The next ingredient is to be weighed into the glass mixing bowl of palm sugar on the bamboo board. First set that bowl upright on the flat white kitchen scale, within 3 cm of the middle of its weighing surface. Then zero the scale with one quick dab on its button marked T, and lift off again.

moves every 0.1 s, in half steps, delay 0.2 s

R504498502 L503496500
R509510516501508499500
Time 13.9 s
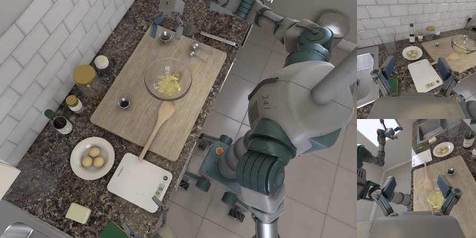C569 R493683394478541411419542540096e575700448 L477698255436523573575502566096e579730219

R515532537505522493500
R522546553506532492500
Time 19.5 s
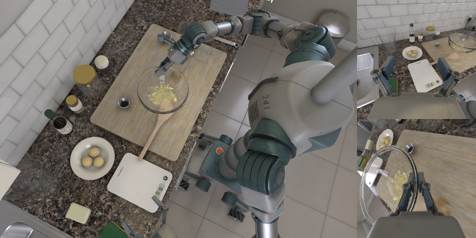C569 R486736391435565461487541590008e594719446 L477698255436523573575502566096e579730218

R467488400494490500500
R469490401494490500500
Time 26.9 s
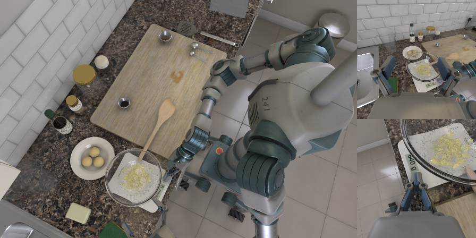C569 R496761288450568446427500568000e556730390 L477698255436523573575502566096e579730218

R510480505e490490501
R519460509501502499509
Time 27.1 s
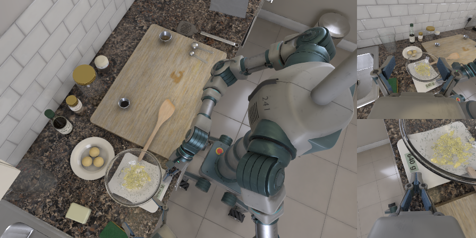C569 R496761288450568446427500568000e556730390 L477698255436523573575502566096e579730218

R536446524500500500500
R546440542500500500540
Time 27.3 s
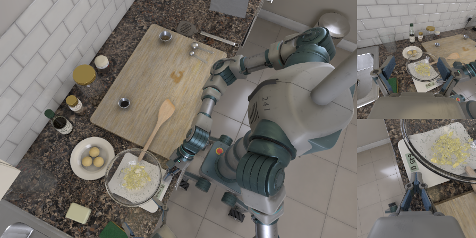C569 R498757289450568447427500568002e555729392 L477698255436523573575502566096e579730218

R542434551500500500540
R530434551500500500540
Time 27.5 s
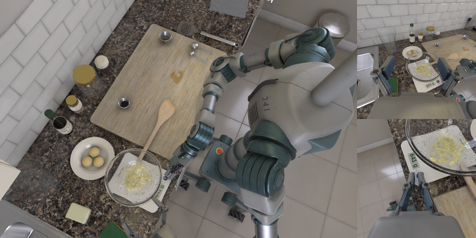C569 R501753291450568447427500568010e555729394 L477698255436523573575502566096e579730218

R519438548500500500540
R513450537500500500540
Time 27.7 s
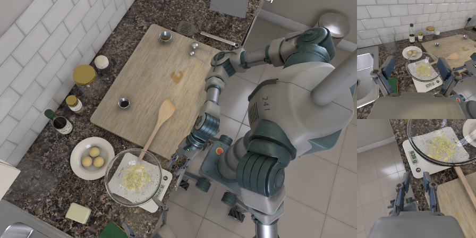C569 R506744298450568447427500569053e556727402 L477698255436523573575502566096e579730219

R508472520500500500524
hold
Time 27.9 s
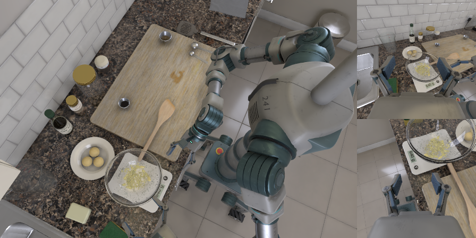C569 R507739303450568447427500569084e555725405 L477698255436523573575502566096e579730219

hold
hold
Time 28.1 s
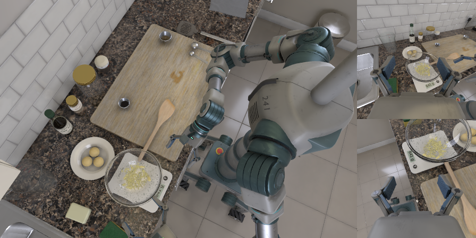C569 R507738303450568447427500569096e555724406 L477698255436523573575502566096e579730218

R501496501
hold
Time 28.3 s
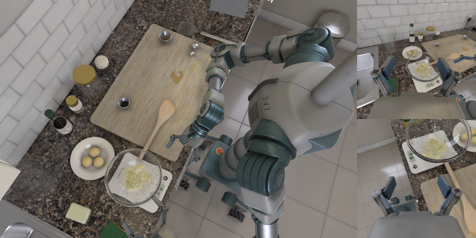C569 R507738303450568447427500569096e555724406 L477698255436523573575502566096e579730218

hold
hold
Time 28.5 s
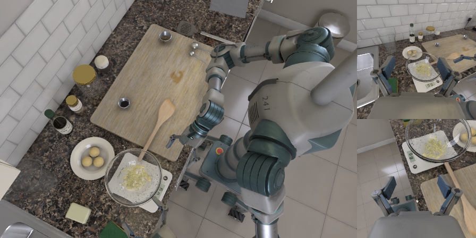C569 R507738303450568447427500569096e555724406 L477698255436523573575502566096e579730218

hold
hold
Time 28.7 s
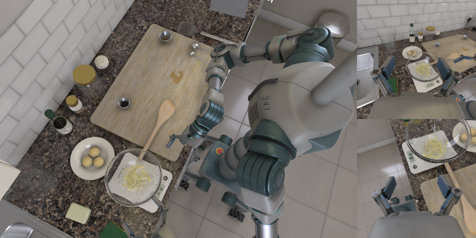C569 R507738303450568447427500569096e555724406 L477698255436523573575502566096e579730218

hold
hold
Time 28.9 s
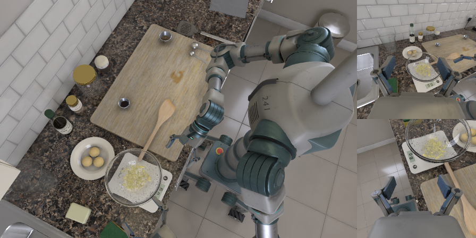C569 R507738303450568447427500569096e555724406 L477698255436523573575502566096e579730218

hold
hold
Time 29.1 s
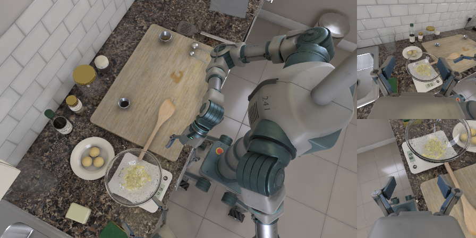C569 R507738303450568447427500569096e555724406 L477698255436523573575502566096e579730218

hold
hold
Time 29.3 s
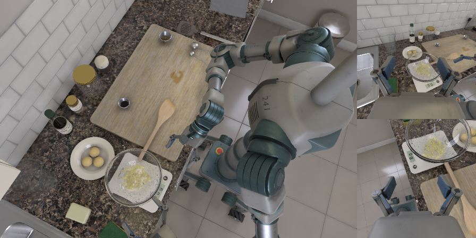C569 R507738303450568447427500569096e555724406 L477698255436523573575502566096e579730218

hold
hold
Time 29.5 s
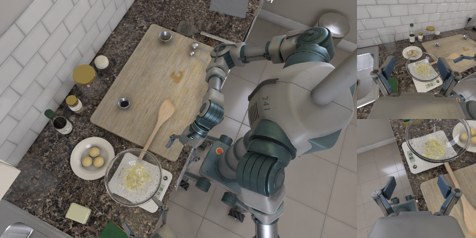C569 R507738303450568447427500569096e555724406 L477698255436523573575502566096e579730218

hold
hold
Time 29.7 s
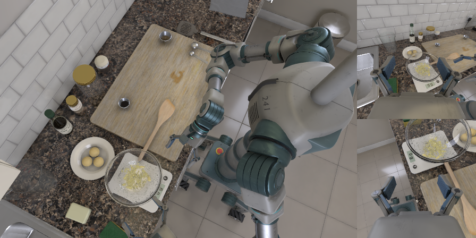C569 R507738303450568447427500569096e555724406 L477698255436523573575502566096e579730218

done
